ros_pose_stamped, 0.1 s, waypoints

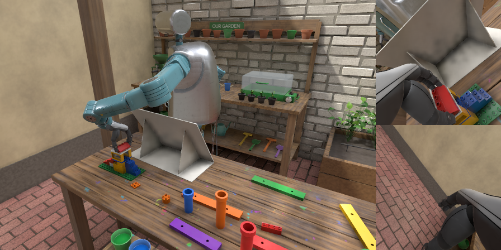R 97 -581 216, 0 0 -100, 97 -26 0, 96, tips 15 -12 123, 21 106 124, 4 106 125. L 317 414 135, -1 1 -100, 51 86 0, 57, tips 15 -10 124, 23 -82 125, 6 -82 125. Base. Camera -29 1377 654, 4 -92 -40, -100 -4 -2
right_pose: {position: {x: 0.0971, y: -0.5810, z: 0.2160}, orientation: {x: 0.793, y: 0.609, z: 0.002, w: 0.000}}
right_gripper: {position: 0.0960}
right_thumb: {thumb_x: 0.0150, thumb_y: -0.0120, thumb_z: 0.1231}
right_index: {index_x: 0.0212, index_y: 0.1056, index_z: 0.1242}
right_middle: {middle_x: 0.0040, middle_y: 0.1063, middle_z: 0.1253}
left_pose: {position: {x: 0.3170, y: 0.4139, z: 0.1355}, orientation: {x: -0.267, y: -0.964, z: -0.003, w: 0.004}}
left_gripper: {position: 0.0570}
left_thumb: {thumb_x: 0.0151, thumb_y: -0.0098, thumb_z: 0.1244}
left_index: {index_x: 0.0232, index_y: -0.0818, index_z: 0.1253}
left_middle: {middle_x: 0.0058, middle_y: -0.0818, middle_z: 0.1248}
base: {forward: 0.0000, left: 0.0000, turn_left: 0.000}

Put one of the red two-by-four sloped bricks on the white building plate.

right_pose: {position: {x: 0.0972, y: -0.5810, z: 0.2159}, orientation: {x: 0.791, y: 0.612, z: 0.002, w: -0.001}}
left_pose: {position: {x: 0.3173, y: 0.4145, z: 0.1312}, orientation: {x: -0.265, y: -0.964, z: -0.002, w: 0.002}}
left_gripper: {position: 0.0425}
left_thumb: {thumb_x: 0.0184, thumb_y: -0.0515, thumb_z: 0.1135}
left_index: {index_x: 0.0217, index_y: -0.0601, index_z: 0.1214}
left_middle: {middle_x: 0.0054, middle_y: -0.0600, middle_z: 0.1189}
base: {forward: 0.0007, left: 0.0001, turn_left: 0.000}
